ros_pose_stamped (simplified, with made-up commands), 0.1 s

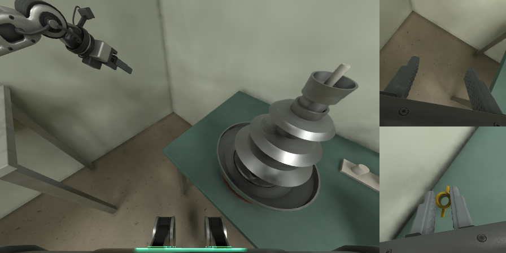R 353 -807 75, 2 -61 -79, -100 -4 0, 20. L 591 255 282, 59 -27 -76, -42 -91 0, 64. Base. Head 0 49. Camera 119 0 490, 66 0 -75, 0 -100 0
right_pose: {position: {x: 0.3534, y: -0.8067, z: 0.0747}, orientation: {x: 0.681, y: -0.657, z: 0.234, w: 0.225}}
right_gripper: {position: 0.0201}
left_pose: {position: {x: 0.5907, y: 0.2554, z: 0.2816}, orientation: {x: 0.917, y: -0.202, z: 0.336, w: 0.072}}
left_gripper: {position: 0.0639}
base: {forward: 0.0000, left: 0.0000, turn_left: 0.000}
head: {pan: 0.001, tilt: 0.848}

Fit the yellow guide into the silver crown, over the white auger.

right_pose: {position: {x: 0.3603, y: -0.7908, z: 0.1277}, orientation: {x: 0.726, y: -0.605, z: 0.253, w: 0.204}}
right_gripper: {position: 0.0162}
left_pose: {position: {x: 0.5904, y: 0.2555, z: 0.2817}, orientation: {x: 0.917, y: -0.203, z: 0.336, w: 0.072}}
head: {pan: 0.002, tilt: 0.848}
